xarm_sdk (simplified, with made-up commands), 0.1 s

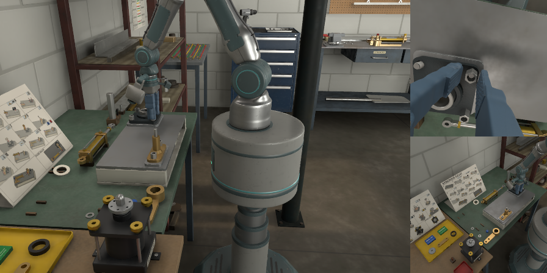R 428 -95 936, -1 0 -100, 9 100 0, 28. Base. Camera 69 1198 1441, 10 -91 -41, -99 -11 0
arm.set_servo_cartesian([428.4, -95.3, 936.3, -179.8, -0.6, 175.0])
arm.set_gripper_position(263)
base.move(0.0, 0.0, 0.0)

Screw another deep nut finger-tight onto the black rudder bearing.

arm.set_servo_cartesian([422.1, -95.9, 936.2, -180.0, -0.6, 203.5])
base.move(0.0, 0.1, 0.0)
